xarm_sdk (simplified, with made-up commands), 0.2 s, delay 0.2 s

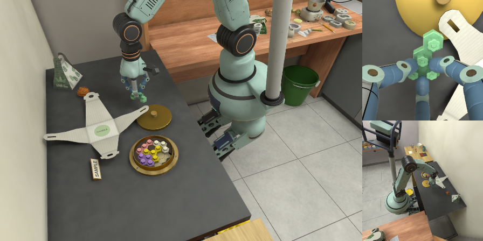R 385 69 87, 0 -1 -100, 94 34 0, 17, tips 0 -15 147, 15 9 148, -15 8 147. Base. Camera 445 844 706, -20 -67 -71, -96 29 0
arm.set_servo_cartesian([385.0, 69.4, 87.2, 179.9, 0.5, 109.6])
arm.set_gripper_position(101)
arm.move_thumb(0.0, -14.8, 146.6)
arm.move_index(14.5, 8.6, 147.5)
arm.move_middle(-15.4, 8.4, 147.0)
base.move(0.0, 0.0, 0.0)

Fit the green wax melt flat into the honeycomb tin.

arm.set_servo_cartesian([372.4, 182.7, 87.6, 179.5, 0.1, 78.1])
arm.set_gripper_position(13)
arm.move_thumb(0.0, -4.8, 141.7)
arm.move_index(-0.4, -0.2, 139.4)
arm.move_middle(-1.7, 1.1, 139.9)
base.move(-0.1, 0.0, 0.0)
